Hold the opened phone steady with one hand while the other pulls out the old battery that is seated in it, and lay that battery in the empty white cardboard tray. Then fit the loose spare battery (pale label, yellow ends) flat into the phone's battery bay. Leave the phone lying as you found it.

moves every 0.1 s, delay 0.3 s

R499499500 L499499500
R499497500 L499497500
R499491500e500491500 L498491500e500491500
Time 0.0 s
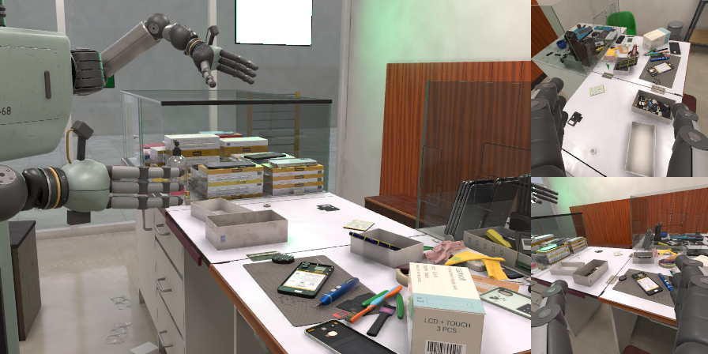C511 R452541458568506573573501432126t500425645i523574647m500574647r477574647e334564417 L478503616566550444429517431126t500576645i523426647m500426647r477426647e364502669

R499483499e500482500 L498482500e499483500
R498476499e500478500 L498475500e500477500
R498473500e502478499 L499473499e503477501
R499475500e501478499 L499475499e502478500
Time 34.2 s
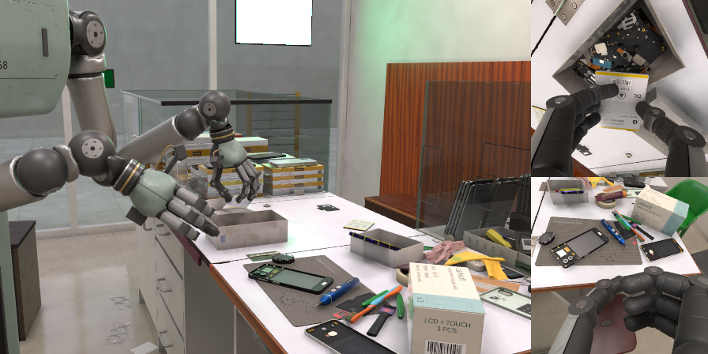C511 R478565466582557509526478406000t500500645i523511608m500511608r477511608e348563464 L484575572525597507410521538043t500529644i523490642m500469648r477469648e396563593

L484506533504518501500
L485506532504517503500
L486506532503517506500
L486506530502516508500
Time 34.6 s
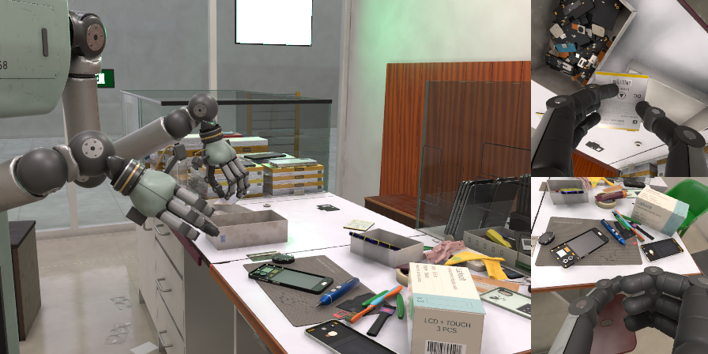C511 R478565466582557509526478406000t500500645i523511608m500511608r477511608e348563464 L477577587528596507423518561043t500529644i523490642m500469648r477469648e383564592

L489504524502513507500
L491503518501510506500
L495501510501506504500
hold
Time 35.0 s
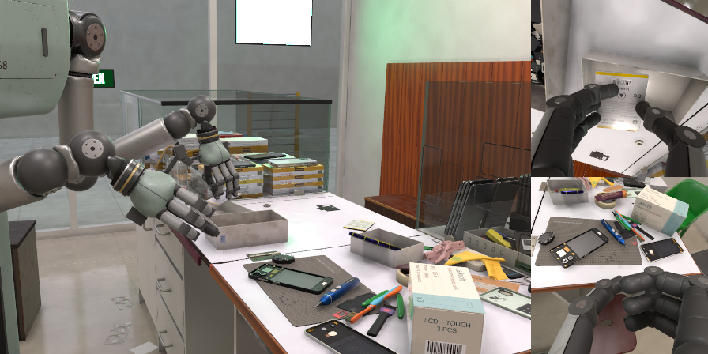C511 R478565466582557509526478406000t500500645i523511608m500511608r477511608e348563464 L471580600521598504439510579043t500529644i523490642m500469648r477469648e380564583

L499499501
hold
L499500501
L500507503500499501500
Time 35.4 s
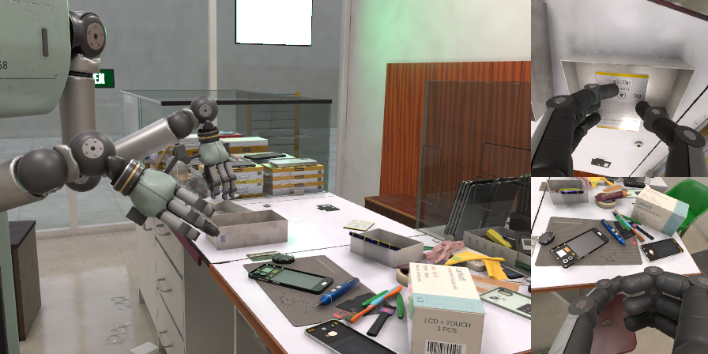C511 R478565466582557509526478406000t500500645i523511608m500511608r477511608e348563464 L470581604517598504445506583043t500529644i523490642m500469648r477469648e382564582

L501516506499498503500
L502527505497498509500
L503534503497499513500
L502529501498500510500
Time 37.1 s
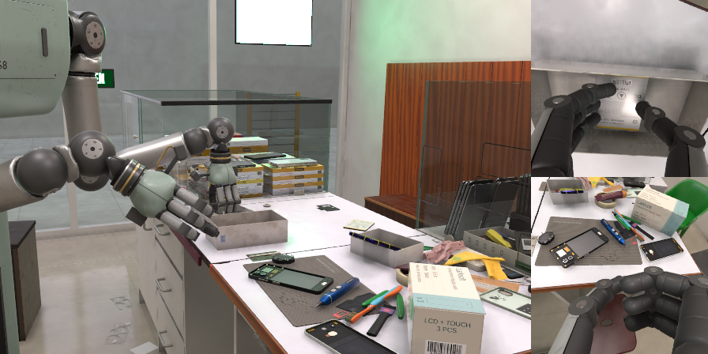C511 R478565466582557509526478406000t500500645i523511608m500511608r477511608e348563464 L471597606500600500442500582043t500529644i523484644m500468647r477469648e387564584

Lr500499500
Li500499500
hold
hold
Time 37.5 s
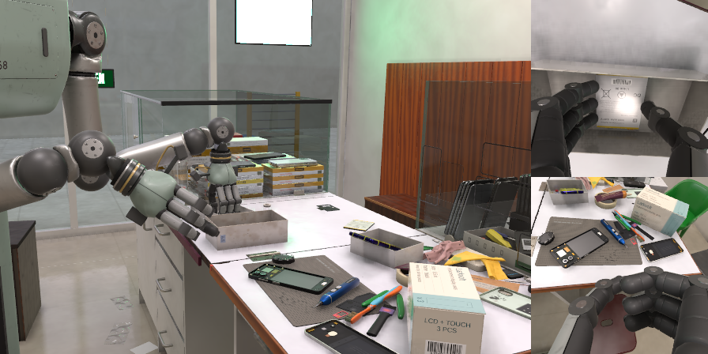C511 R478565466582557509526478406000t500500645i523511608m500511608r477511608e348563464 L471597606500600500442500582053t500536645i523466647m500465646r477465647e387564584

Lt500499500i500501500
L499499499
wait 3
L498496500
L498492500500500499500
L498484499501500495500
L497477499502500491500
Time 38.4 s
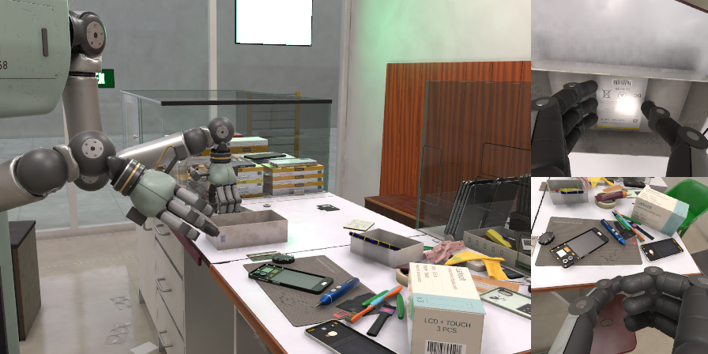C511 R478565466582557509526478406000t500500645i523511608m500511608r477511608e348563464 L471597606500600500442500582053t500536645i523465647m500465646r477465647e387564584

L496474499503500489500
L498475499503500490500
L509481498501499492500
L521490496499497495500
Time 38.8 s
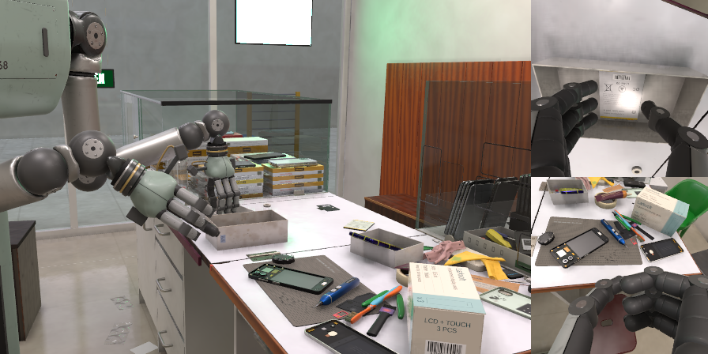C511 R478565466582557509526478406000t500500645i523511608m500511608r477511608e348563464 L470590606507600502442503582053t500536645i523465647m500465646r477465647e385564583

L535494493498495496500
L545495491497494496500
L549495490496493495500
R498499500 L549495490496493494500
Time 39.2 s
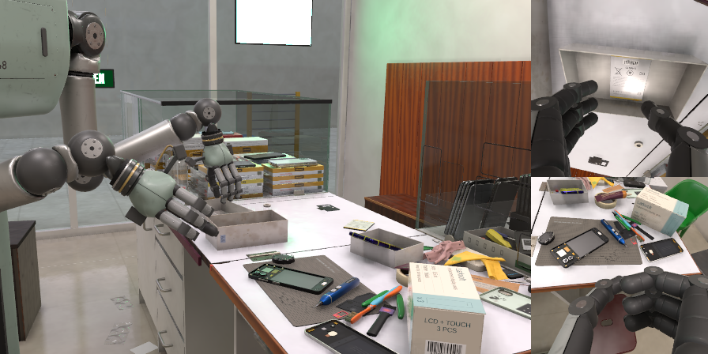C511 R478565466582557509526478406000t500500645i523511608m500511608r477511608e348563464 L474582605519598504441508581053t500536645i523465647m500465646r477465647e385564582

L549495490497493493500
L550497490497493493500
L549500490497493494500
L549503490498493493500
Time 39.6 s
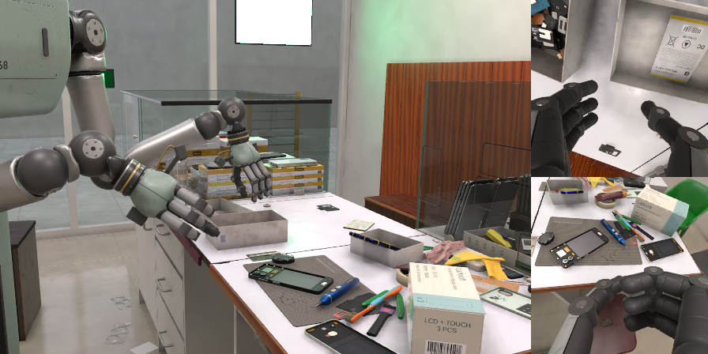C511 R478565466582557509526478406000t500500645i523511608m500511608r477511608e348563464 L495581601525597501435517574053t500536645i523465647m500465646r477465647e401562584

L549504490498493493500
L548504490498494493500
L549504490498494493500
L549505489498493493500
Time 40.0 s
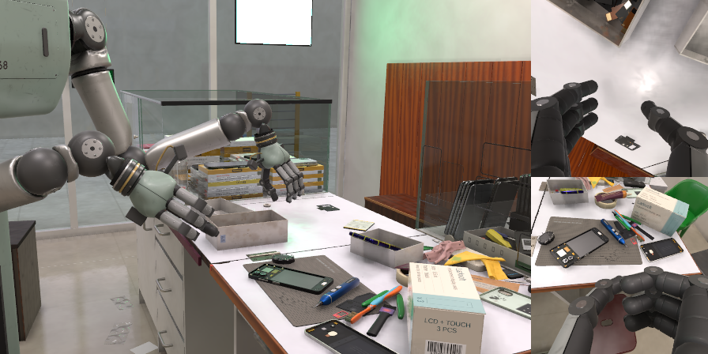C511 R478565466582557509526478406000t500500645i523511608m500511608r477511608e348563464 L518581596534594500429526565053t500536645i523465647m500465646r477465647e415558585

L548504490498493493500
L548504489498494493500
L541503491498495494500
L530502493499496495500
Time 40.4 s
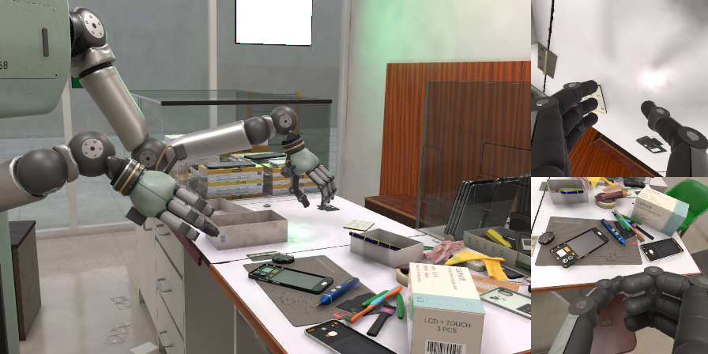C511 R478565466582557509526478406000t500500645i523511608m500511608r477511608e348563464 L540583592542591501425534557053t500536645i523465647m500465646r477465647e428552585

L516500496499497496500
hold
hold
hold
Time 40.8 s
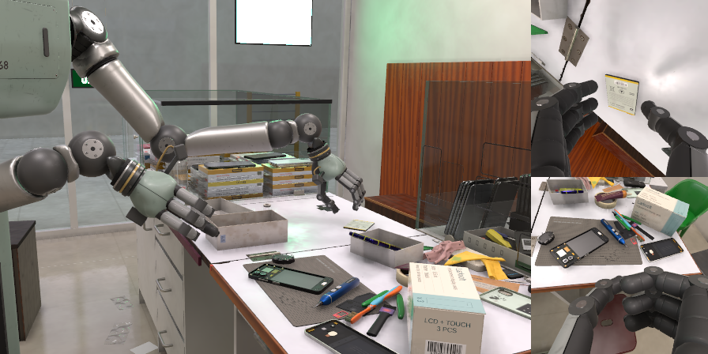C511 R478565466582557509526478406000t500500645i523511608m500511608r477511608e348563464 L558585588549587502424541550053t500536645i523465647m500465646r477465647e440544583

L506502501
L514505502501500499500
L521507503
L524509504500500498500
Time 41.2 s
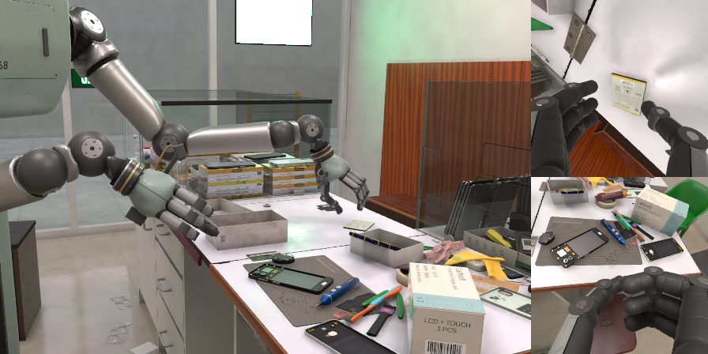C511 R478565466582557509526478406000t500500645i523511608m500511608r477511608e348563464 L559585588550586502424543549053t500536645i523465647m500465646r477465647e440543583

L524509504
L521509504500500498500
L511508502
L501508500
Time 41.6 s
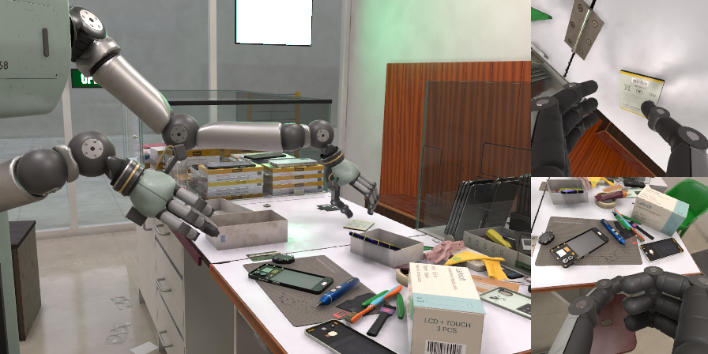C511 R478565466582557509526478406000t500500645i523511608m500511608r477511608e348563464 L568589589551586503425544549053t500536645i523465647m500465646r477465647e448536583

L492505499500500502500
L485503499499500504500t500501500
L478502498499500506500
L473503498499500508500
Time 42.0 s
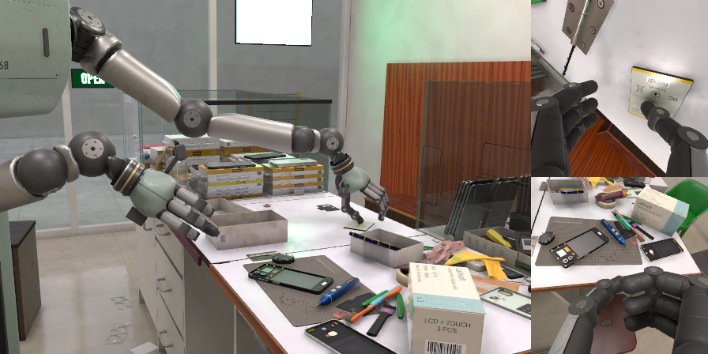C511 R478565466582557509526478406000t500500645i523511608m500511608r477511608e348563464 L575593590553585503425545549052t500535645i523465647m500465646r477465647e455528584

L471503497499500510500t500504500
L471502498499500510500t500505500
L471502498499500509500t500506501
L472502498499500509500
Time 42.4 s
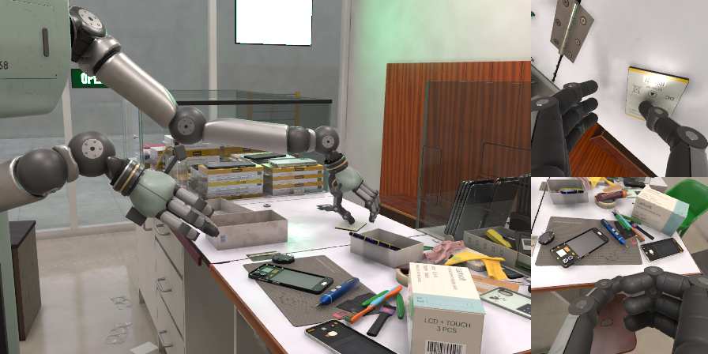C511 R478565466582557509526478406000t500500645i523511608m500511608r477511608e348563464 L567594590546589502422539549050t500533645i523465647m500465646r477465647e450533584

L475503498499500508500t500505501
L480502499499500507500
L488499499t500505501
L494494499
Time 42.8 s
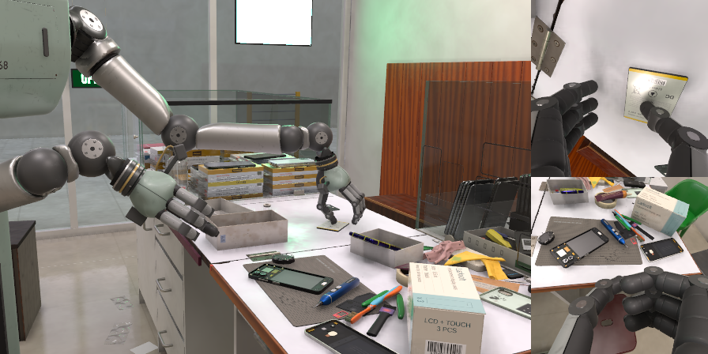C511 R478565466582557509526478406000t500500645i523511608m500511608r477511608e348563464 L555595589533594501417529548052t500535645i523465647m500465646r477465647e446538584

L497489500499500501500t500503500
L497486501500500502500t500499500
L493489504500500506500t500497499
L489494506500500511500
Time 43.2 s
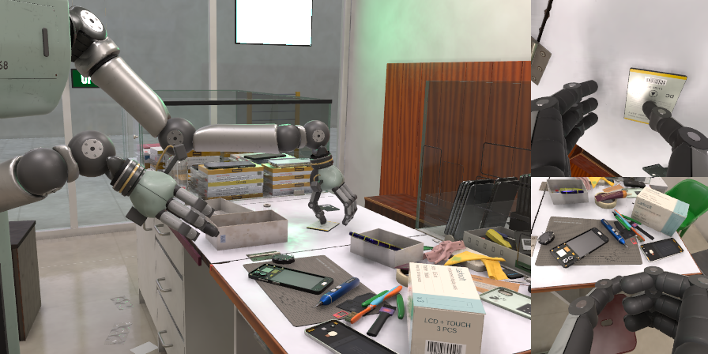C511 R478565466582557509526478406000t500500645i523511608m500511608r477511608e348563464 L550594589527596500416524548055t500539645i523465647m500465646r477465647e444540584

L489498507500500513500
L489500507500500513500
L490500505500500511500t500499500
L491498504500500509500
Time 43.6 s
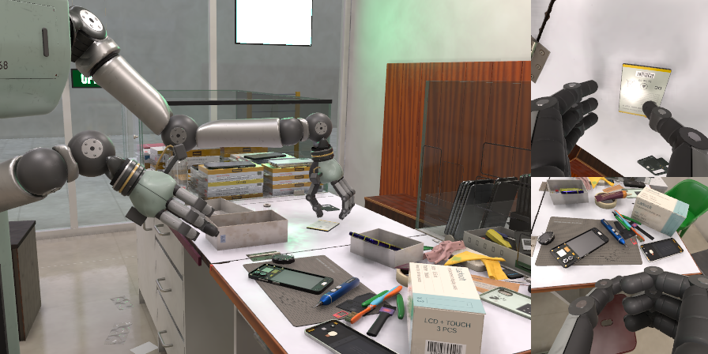C511 R478565466582557509526478406000t500500645i523511608m500511608r477511608e348563464 L548591590518598500414516548054t500538645i523465647m500465646r477465647e447537585

L494498502500500505500
hold
hold
L499498500
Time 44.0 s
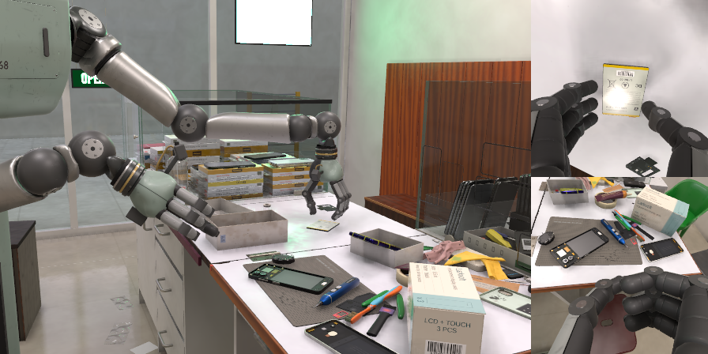C511 R478565466582557509526478406000t500500645i523511608m500511608r477511608e348563464 L544591593502600500412502548053t500537645i523465647m500465646r477465647e452531587

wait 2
L499508499
L499516498500501500500
L499516499
L499512500
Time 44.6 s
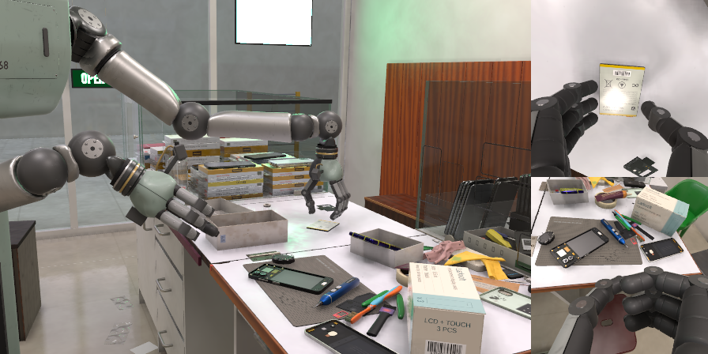C511 R478565466582557509526478406000t500500645i523511608m500511608r477511608e348563464 L544591593500600500412500548053t500536645i523465647m500465646r477465647e453530587

L499506500
L498501499
hold
hold
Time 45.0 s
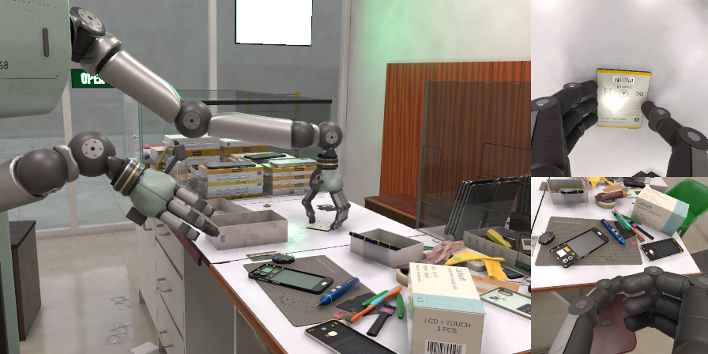C511 R478565466582557509526478406000t500500645i523511608m500511608r477511608e348563464 L544598593500600500413500549053t500536645i523465647m500465646r477466646e454529587

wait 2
Lt500497500m500503500r500503500
Lt500495500m500505500r500505500
Lm500501500
Lt500495500m500499500r500499500
Lt500495500r500499500
Lt500495500
Lt500495500
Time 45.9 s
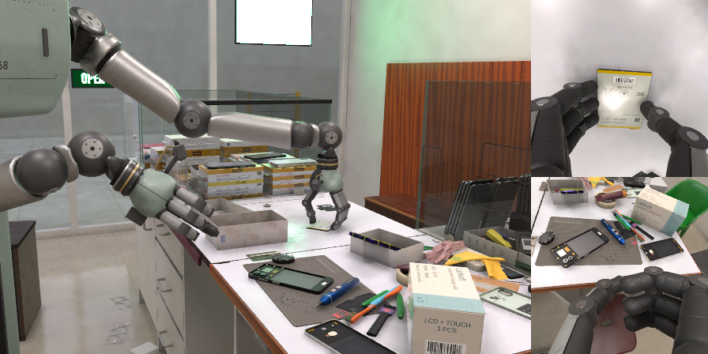C511 R478565466582557509526478406000t500500645i523511608m500511608r477511608e348563464 L544598593500600500413500549050t500535645i523465647m500467647r477467647e454528587

Lt500495500
Lt500495500
Lt500494499i500503500m500503500r500503500
hold
Li500504499r500504499
Lm500503499
hold
Lt500493499m500503500r500503500
hold
Lt500491498i500504500m500503500r500504500
hold
Lt500490497m500504499
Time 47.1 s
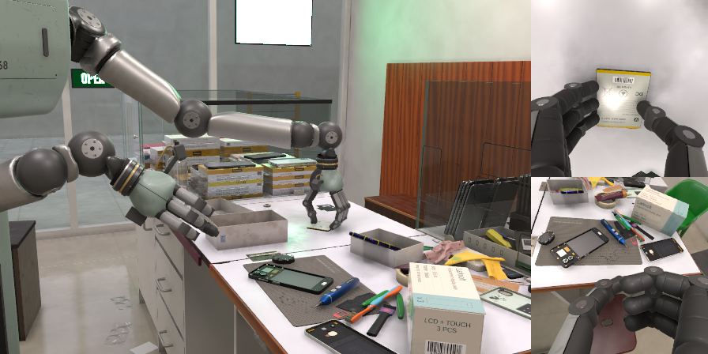C511 R478565466582557509526478406000t500500645i523511608m500511608r477511608e348563464 L544598593500600500413500549046t500531645i523467646m500467646r477468646e454528587

L498501500
L498500500t500489497i500504499m500504499r500505499
L498499500
L498498500t500488497i500506499m500506499r500506499
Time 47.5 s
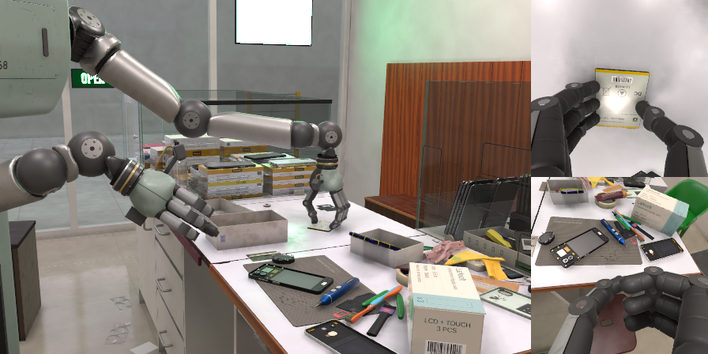C511 R478565466582557509526478406000t500500645i523511608m500511608r477511608e348563464 L544598593500600499413501549043t500529645i523468646m500468646r477468646e454529587

L498496499
L498493499t500486496r500507499
L498490499
L498488500t500484496i500508499m500508499r500508499
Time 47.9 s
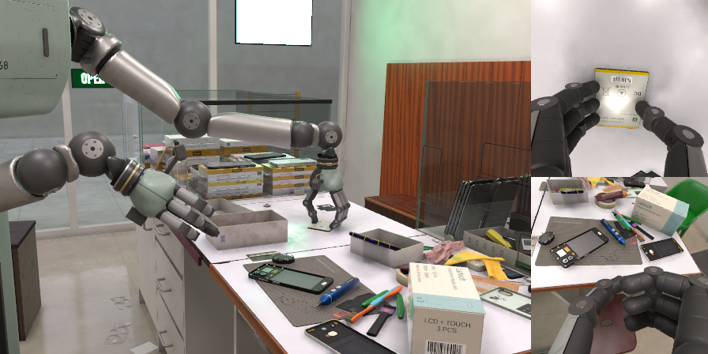C511 R478565466582557509526478406000t500500645i523511608m500511608r477511608e348563464 L544598593500600499413500549043t500529645i523468646m500468646r477468646e454529587

L499488500
Lt500483494r500509498
hold
Lt500481494i500510498m500510498r500511498
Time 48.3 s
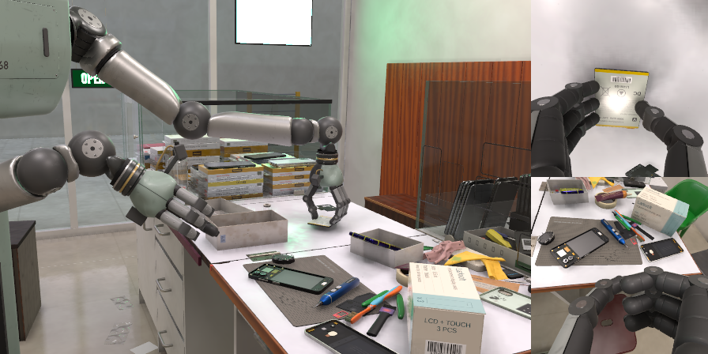C511 R478565466582557509526478406000t500500645i523511608m500511608r477511608e348563464 L544594593500600500413500549043t500528645i523467646m500467646r477467647e453529587

hold
L497495495500498500500t500480493i500511498m500511498
L495490487500495500500
L493486477501490500500t500478492i500512497m500512497r500513497
L490484466501485500500
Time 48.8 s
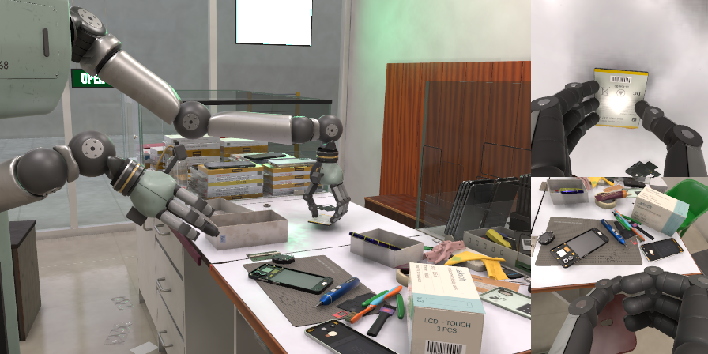C511 R478565466582557509526478406000t500500645i523511608m500511608r477511608e348563464 L544593593500600500413500549043t500528645i523467647m500467647r477467647e453529587

L488483460500482500500t500477491i500513497m500513497
L487483457500481500500
L488483459500481500500t500475491i500514497m500514497r500514497
L488484459500481500500
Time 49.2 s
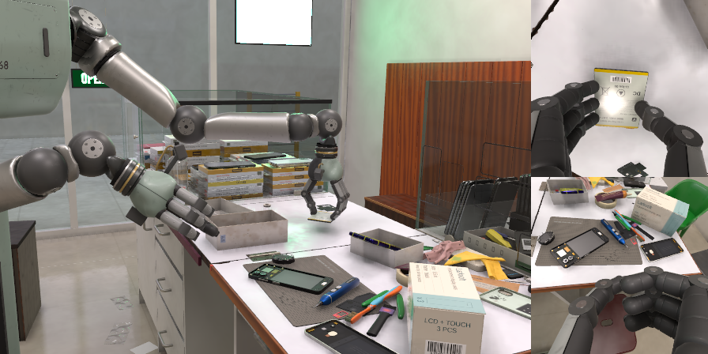C511 R478565466582557509526478406000t500500645i523511608m500511608r477511608e348563464 L541588584500600500407500536043t500528645i523467647m500467647r477467647e451532583

L488484458500481500500t500474490i500515497m500515497r500515497
L488483459500481500500t500473489r500516496
L488485459500481500500
L489488460500482500500t500471488i500516496m500516496r500517496e505491483
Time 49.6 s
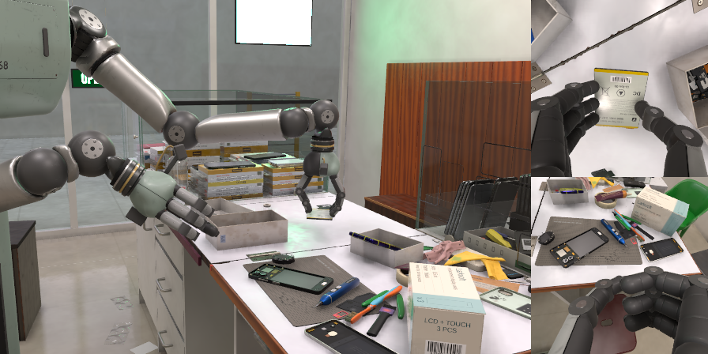C511 R478565466582557509526478406000t500500645i523511608m500511608r477511608e348563464 L537582566500600500400500508043t500528645i523467647m500467647r477467647e448535577

L489495460500482500500
L489503459500481500500t500470487i500517496m500517496r500518496
L488509459500481500500
L488511459500481500500t500468486i500518496m500518496
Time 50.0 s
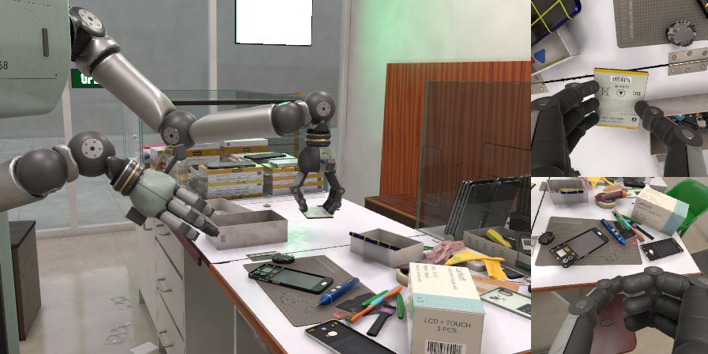C511 R478565466582557509526478406000t500500645i523511608m500511608r477511608e348563464 L532576548500600500402500480043t500528645i523467647m500467647r477467647e449534571

L487512459500481500500t500468485r500519495
L488511459500482500500
L488510459500482500500t500466484i500519495m500519495r500520495
L488511459500481499500
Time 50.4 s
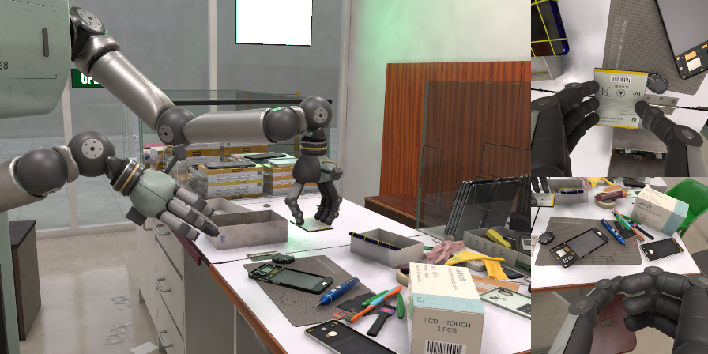C511 R478565465582557509526478406000t500500645i523511608m500511608r477511608e348563464 L527580530500600500412500453043t500528645i523467647m500467647r477467647e448531561

L488511459500481499500
L488511459500481500500
L489510465500484500500
L492510475500489499500
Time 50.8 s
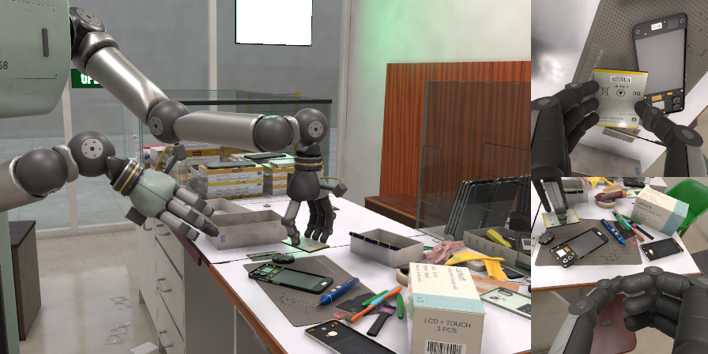C511 R478565465582557509526478406000t500500645i523511608m500511608r477511608e348563464 L523585512500600500429500430043t500528644i523467647m500467647r477467647e446526547

L495508486500493499500
L497503495
hold
hold
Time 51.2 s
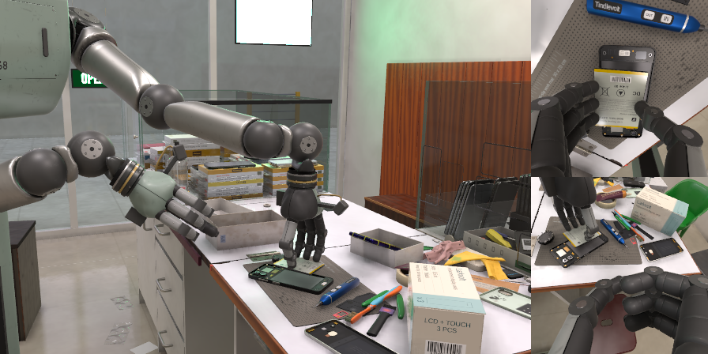C511 R478565465582557509526478406000t500500645i523511608m500511608r477511608e348563464 L519590496500600500447500415043t500528644i523467647m500467647r477467647e444517535

hold
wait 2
L498498503
hold
hold
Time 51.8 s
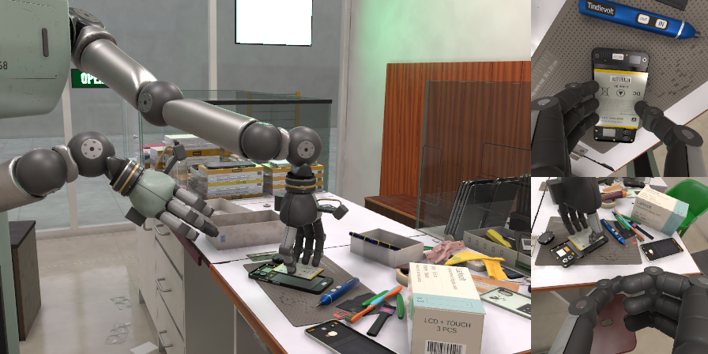C511 R478565465582557509526478406000t500500645i523511608m500511608r477511608e348563464 L518591495500600500450500414043t500528644i523467647m500467647r477467647e444516534

hold
L499504503
L499510503
L498510502
L498506501
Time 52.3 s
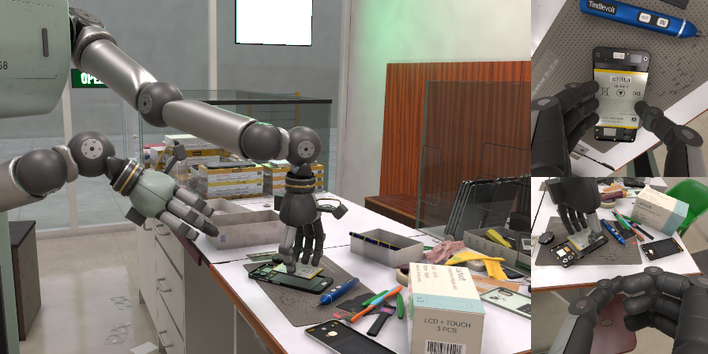C511 R478565465582557509526478406000t500500645i523511608m500511608r477511608e348563464 L518591495500600500450500414043t500528644i523467647m500467647r477467647e444516534

L498504501
L498504502
L498505502
L498508502
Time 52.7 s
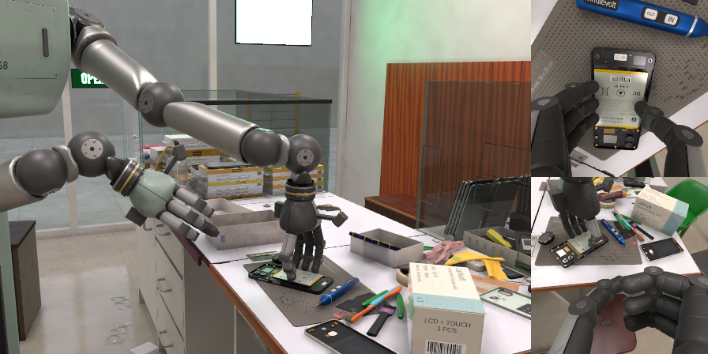C511 R478565465582557509526478406000t500500645i523511608m500511608r477511608e348563464 L518596495500600500449500414043t500528644i523467647m500467647r477467647e444516535

L497506502
L497503503
L497501503
L497499502
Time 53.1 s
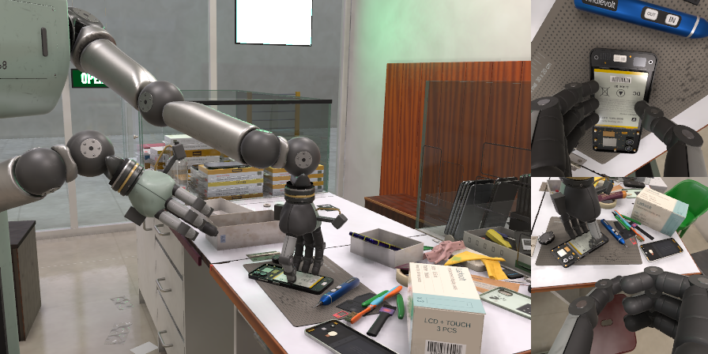C511 R478565465582557509526478406000t500500645i523511608m500511608r477511608e348563464 L519596495501600500449501414043t500528644i523467647m500467647r477467647e445516535

hold
hold
hold
L498498502t500470487i500518496m500518496r500518496
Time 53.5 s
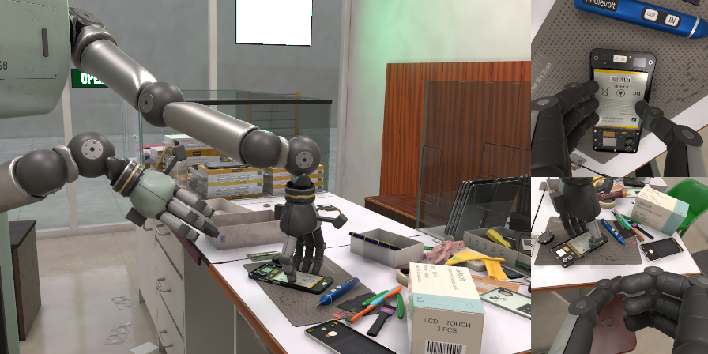C511 R478565465582557509526478406000t500500645i523511608m500511608r477511608e348563464 L519596495501600500449501414043t500528644i523467647m500467647r477467647e444516535

L498497502t500486495i500508498m500508498r500508498
L498494502t500506500i500497500m500497500r500497500
L498492502t500514501i500493500m500493500r500493500
L496492505t500516501i500492500m500492500r500492500
L493494507500501500500t500512500i500494500m500494500r500494500
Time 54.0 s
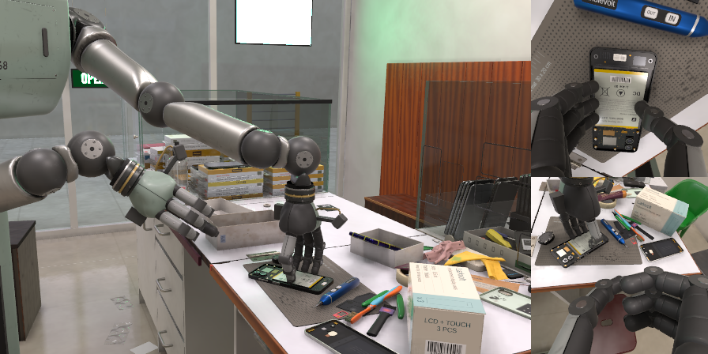C511 R478565465582557509526478406000t500500645i523511608m500511608r477511608e348563464 L518596495500600500449500414043t500528644i523467647m500467647r477467647e444516535

L493496507t500505500i500498500m500498500r500498500
L494497506
hold
L498499502
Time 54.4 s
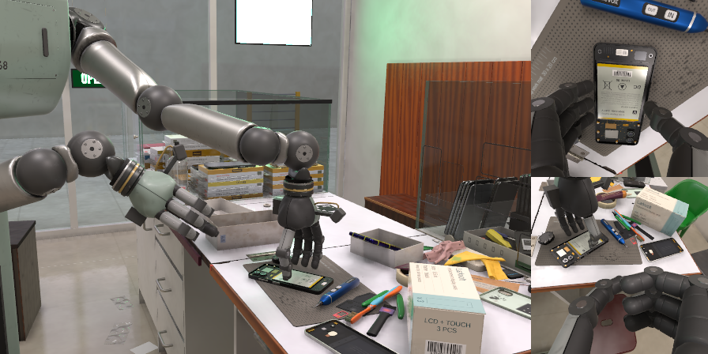C511 R478565465582557509526478406000t500500645i523511608m500511608r477511608e348563464 L517594497500600500449500414062t500541645i523460647m500460647r477460647e443519535

hold
hold
hold
L498503500
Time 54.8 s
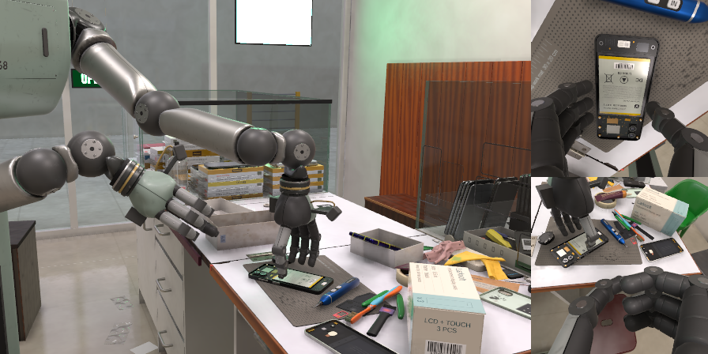C511 R478565465582557509526478406000t500500645i523511608m500511608r477511608e348563464 L516593498500600500449500414064t500542645i523460647m500460647r477460647e442521536

L498507500
L498508500
L499507501
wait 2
L498501502t500499500
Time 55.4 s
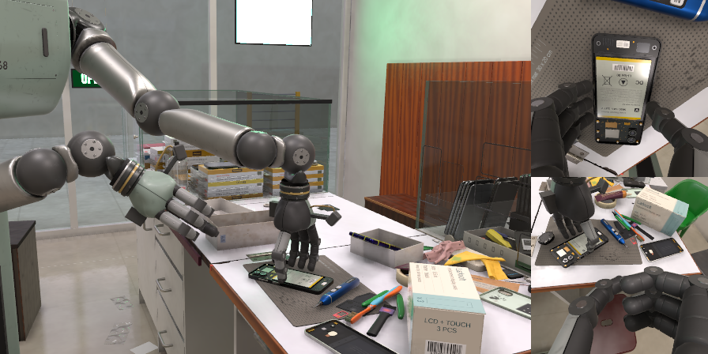C511 R478565465582557509526478406000t500500645i523511608m500511608r477511608e348563464 L516596498500600500449500414064t500542645i523460647m500460647r477460647e442521536

hold
L498501501500501500500t500498500m500502500r500502500
Lt500495500m500505500r500501500
Lm500501500
L498501502t500495500
